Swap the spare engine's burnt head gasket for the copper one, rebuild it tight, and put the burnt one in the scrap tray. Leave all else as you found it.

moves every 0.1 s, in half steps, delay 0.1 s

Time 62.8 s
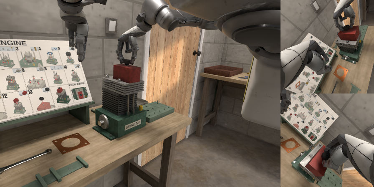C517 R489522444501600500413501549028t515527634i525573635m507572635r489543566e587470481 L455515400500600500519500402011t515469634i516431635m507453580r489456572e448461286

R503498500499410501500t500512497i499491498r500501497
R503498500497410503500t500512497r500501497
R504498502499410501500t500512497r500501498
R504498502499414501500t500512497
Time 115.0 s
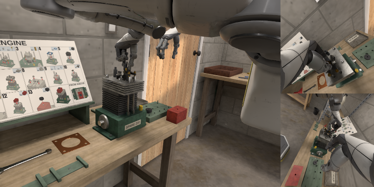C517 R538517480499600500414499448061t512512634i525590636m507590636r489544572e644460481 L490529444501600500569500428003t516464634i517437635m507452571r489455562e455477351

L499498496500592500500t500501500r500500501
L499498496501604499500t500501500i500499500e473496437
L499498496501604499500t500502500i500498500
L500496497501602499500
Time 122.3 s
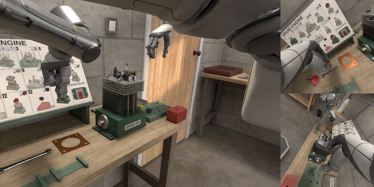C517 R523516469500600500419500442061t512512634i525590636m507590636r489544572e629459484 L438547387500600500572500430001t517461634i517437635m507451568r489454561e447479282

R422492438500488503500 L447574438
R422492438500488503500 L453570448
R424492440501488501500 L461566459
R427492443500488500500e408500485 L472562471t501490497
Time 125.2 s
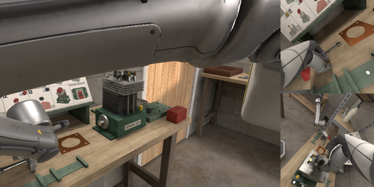C517 R489513443500600500431500428061t512512634i525590636m507590636r489544572e591460480 L421599369500600500572500431001t517462634i517437636m507451568r489454561e451506274

R503540500 Lt500501500i500499500
R503548500e494522503 L503500500500502500500
R503548500e493518501 Lt500500499i500498500
R503546500 L503500500500500500500t500500499
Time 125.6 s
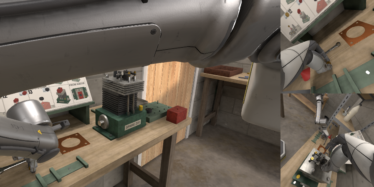C517 R489521443500600500431500428061t512512634i525590636m507590636r489544572e590463481 L422599369500600500572500430004t516464635i517437636m507451568r489454561e451506274

R503540500 L503494500500498500500t499504499i499494500
R503532500 L504480502t499506500i499491500m500502504r500502505
R503526500 L504464502t499505500m500501504r500503507
R504522499 L504448502t500501501i500498500m500501508r500502507
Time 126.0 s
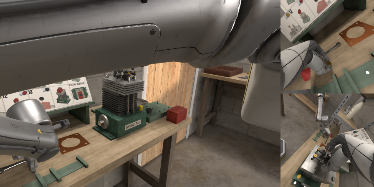C517 R489530443500600500431500428061t512512634i525590636m507590636r489544572e590467481 L422597369500600500572500431010t516468634i517431636m507452569r489454562e451505273

R504516499 L508434503i500501500m500500505r500501505e491452503
R504508499 L517418509499504499500t500499500r500500503
L526406516499508499500m500500502r500500502
L538404522500510500500i499501500m500500502
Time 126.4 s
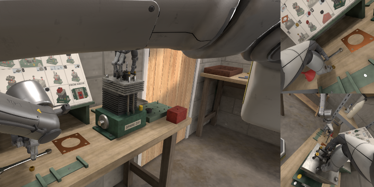C517 R489534443500600500431500428061t512512634i525590636m507590636r489544572e590469481 L423584370500600500571500430012t515469634i517429636m507453576r489457570e450495272

L545406527500512500500m500500502
R503498500 L547408530499514499500m500500502
L547408530499514499500m499500502
L549410528500514500500
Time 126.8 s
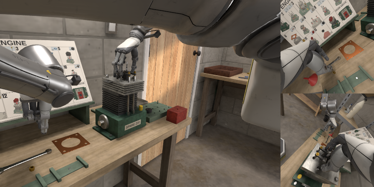C517 R489534443500600500431500428061t512512634i525590636m507590636r489544572e590469482 L431565376500600500565500424011t515469634i516430636m507453578r489457571e450485271

L547408527500514500500e498452513
L547408530499514499500e497450520
L546410534499516499500e496454525
L544412538500520500500
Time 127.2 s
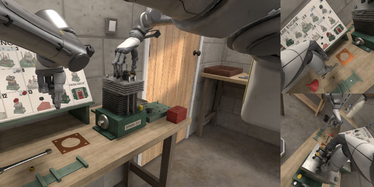C517 R489534443500600500431500428061t512512634i525590636m507590636r489544572e590469481 L441546382500600501557500418011t515469634i516430636m506453580r489457571e450475273

L541412544500526500500
L540414548499530499500
L535420549499532499500
L531430548500534500500
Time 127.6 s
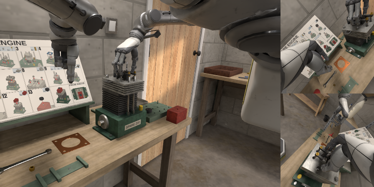C517 R489534443500600500431500428061t512512634i525590636m507590636r489544572e590469481 L449528390500600500542500409011t515469634i516430636m506453580r489457571e449466279

L523444542500530500500
L518460530500522500500i501501499
L511474517500512500500
L507486507
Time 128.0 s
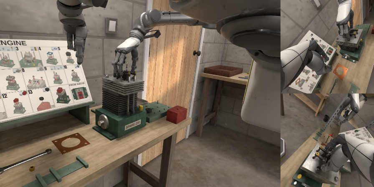C517 R489534443500600500431500428061t512512634i525590636m507590636r489544572e590469481 L454516399500600499522499402011t515469634i516430636m506453580r489457571e448461286

hold
Li499499500
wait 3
L504500502
hold
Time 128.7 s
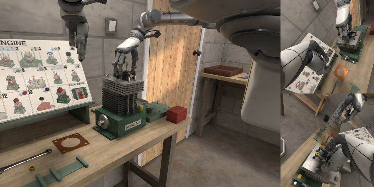C517 R489534443500600500431500428061t512512634i525590636m507590636r489544572e590469481 L455515400500600500520500402011t515469634i517431635m506453580r489457571e448460287

hold
hold
R503498500500502500500t500503500i500497500m500497500
R503498500500504500500t501504500i500495500m500495500
R503498500500502500500t501504500m500495500
